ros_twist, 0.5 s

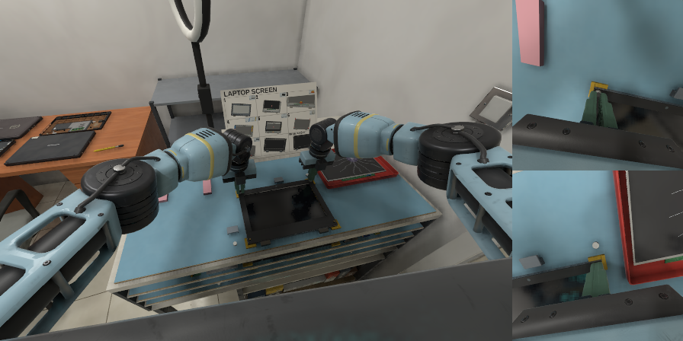R 582 -295 40, 0 0 -100, 8 -100 0, 0. L 556 -17 42, 0 1 -100, 8 -100 -1, 6. Base. Head -8 45. Camera 105 -12 587, 70 -10 -71, -14 -99 0

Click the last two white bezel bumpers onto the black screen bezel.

right_twist: {linear: {x: 0.066, y: -0.004, z: 0.051}, angular: {x: 0.00, y: 0.01, z: 0.00}}
right_gripper: {position: 0.022}
left_twist: {linear: {x: -0.146, y: 0.024, z: 0.036}, angular: {x: 0.00, y: 0.00, z: 0.00}}
left_gripper: {position: 0.022}
cmd_vel: {linear: {x: 0.000, y: 0.000}, angular: {z: 0.000}}
head: {pan: 0.00, tilt: 0.00}
